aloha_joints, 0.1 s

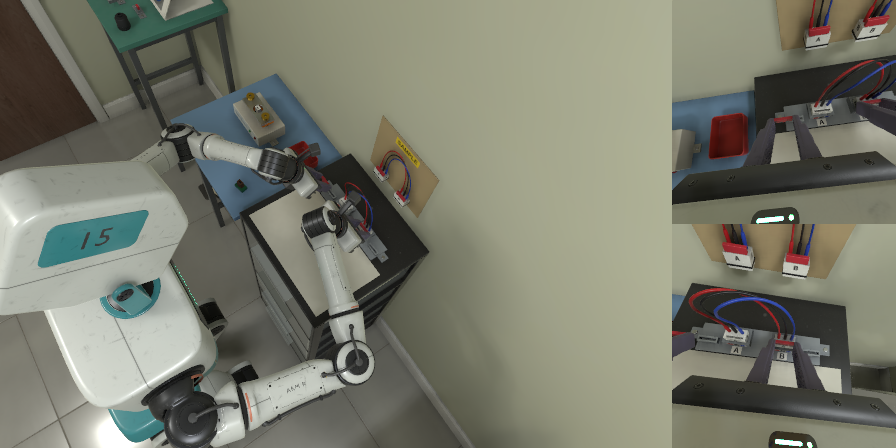R joints 78 16 -77 91 -135 88 71, 600 -28 42, 58 0 -82, 0 -100 0, 33. L joints 64 31 -56 106 -139 96 56, 586 144 60, 57 0 -82, 0 -100 0, 33. Torso joints 324. Base. Camera 191 -350 1128, 30 31 -90, 83 -56 8
[1.116, 0.536, -0.982, 1.842, -2.425, 1.678, 0.982, 0.26, 1.353, 0.274, -1.342, 1.594, -2.363, 1.543, 1.231, 0.26, 0.324, 0.000, 0.000, 0.000]

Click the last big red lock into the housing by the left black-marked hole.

[1.116, 0.536, -0.982, 1.842, -2.426, 1.678, 0.982, 0.18, 1.354, 0.273, -1.342, 1.591, -2.360, 1.543, 1.229, 0.36, 0.324, 0.000, 0.000, 0.000]
